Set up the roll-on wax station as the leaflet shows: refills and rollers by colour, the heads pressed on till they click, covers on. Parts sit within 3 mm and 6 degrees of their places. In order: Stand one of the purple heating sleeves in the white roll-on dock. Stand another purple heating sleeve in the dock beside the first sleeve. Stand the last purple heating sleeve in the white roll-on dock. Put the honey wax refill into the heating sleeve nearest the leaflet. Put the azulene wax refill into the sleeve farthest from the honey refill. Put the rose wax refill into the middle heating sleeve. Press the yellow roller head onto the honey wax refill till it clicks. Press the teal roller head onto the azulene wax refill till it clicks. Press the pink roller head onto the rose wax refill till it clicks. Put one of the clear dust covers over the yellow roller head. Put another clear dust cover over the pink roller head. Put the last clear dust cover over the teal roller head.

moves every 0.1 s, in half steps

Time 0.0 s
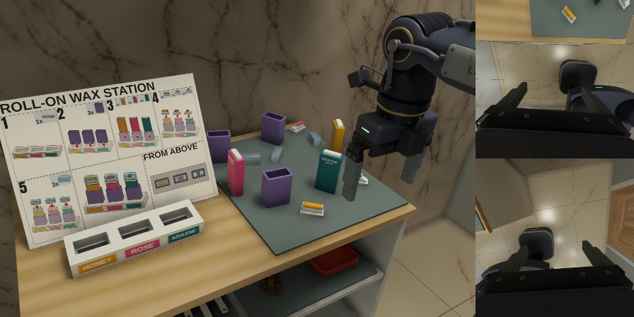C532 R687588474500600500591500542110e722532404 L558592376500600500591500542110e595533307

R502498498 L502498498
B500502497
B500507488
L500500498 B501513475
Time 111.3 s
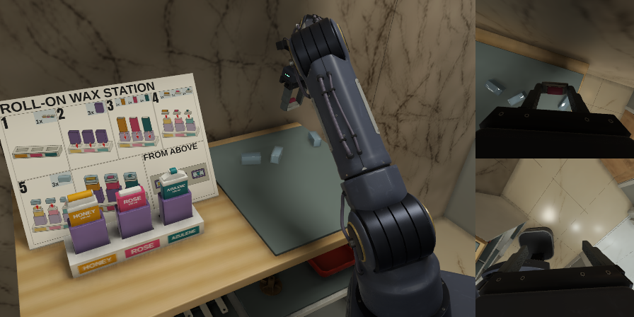C532 R711588425500600500596500472110e692532349 L541621512486598516576500565052e536551423

L429472407498504500500
L429478407498504500500
L431480409498506500500
L429478407500506500500
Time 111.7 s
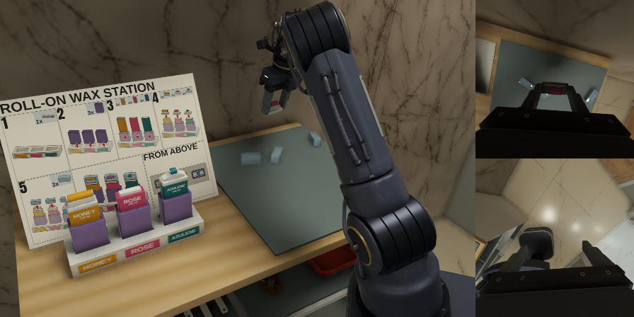C532 R711588425500600500596500472110e692532349 L526615493487598517578500562052e531541404

L429478407500504500500
L429478405500504500500
L429478407498504500500
L429478407498506500500
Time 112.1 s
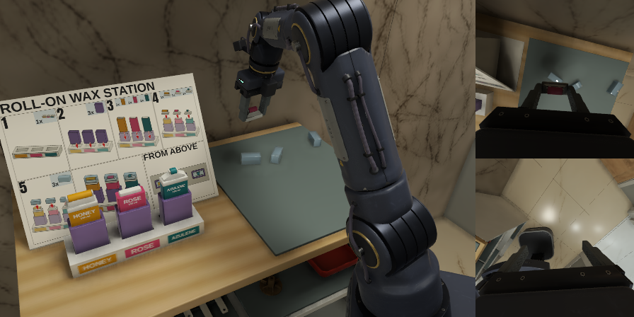C532 R711588425500600500596500472110e692532349 L509610472488598517581500559052e533534388

L431480409
L429478409500504500500
L429478407500504500500
L429478405500506500500
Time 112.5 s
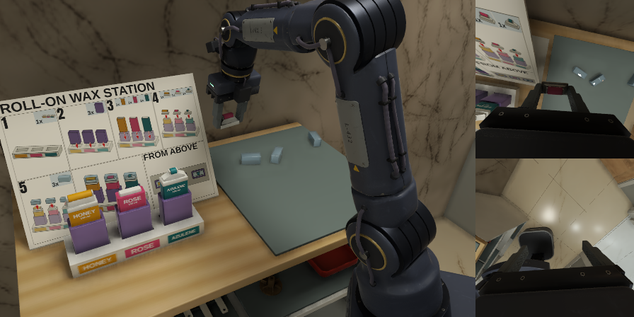C532 R711588425500600500596500472110e692532349 L496607456488598518583500556052e539530377

L431480409498506500500
L429478407498506500500
L429478409500504500500
L427478406500504500500
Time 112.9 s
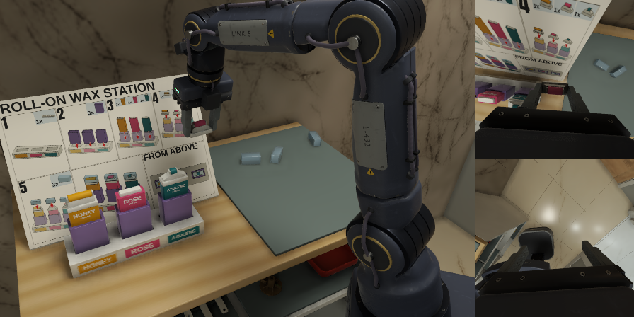C532 R711588425500600500596500472110e692532349 L479602435490598518585499553052e543529373

L429480407500506500500
L429480407
L429482407500504502500
L431492409500504502500
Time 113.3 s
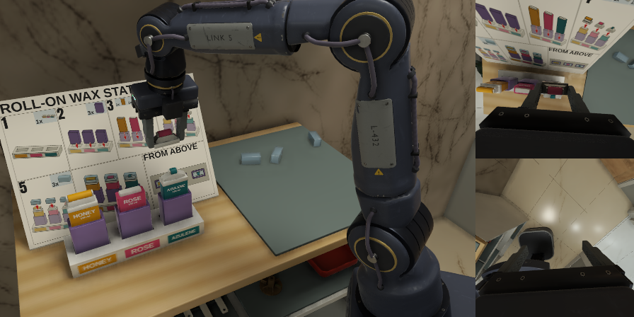C532 R711588425500600500596500472110e692532349 L464598416490598518587499550052e541530376

L433506411498504500500
L444528427498504500500
L459548446
L476552467
